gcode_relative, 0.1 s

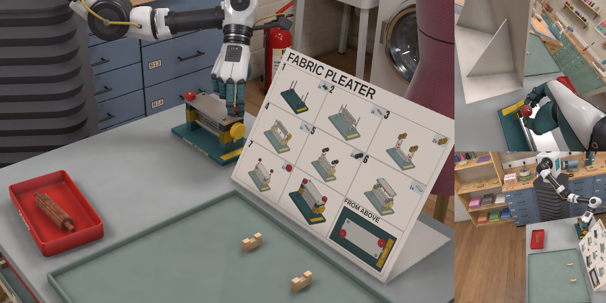R 536 -415 112, 1 0 -100, -28 -96 0, 22, tips 12 29 124, 25 64 125, 6 67 125, -10 43 56, -22 42 51. Base. Camera 434 -1702 786, 5 85 -52, 100 -6 0

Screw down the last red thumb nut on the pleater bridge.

G91 G1 X-0.5 Y0.3 Z3.7 A0.0 B0.1 C3.2 S39.0
M100 (thumb) 0.5 -3.1 0.1
M100 (index) -0.5 3.3 0.1
M100 (middle) 0.0 1.1 0.0
M100 (ring) 0.1 -1.1 3.0
M100 (little) -0.1 -1.6 2.2
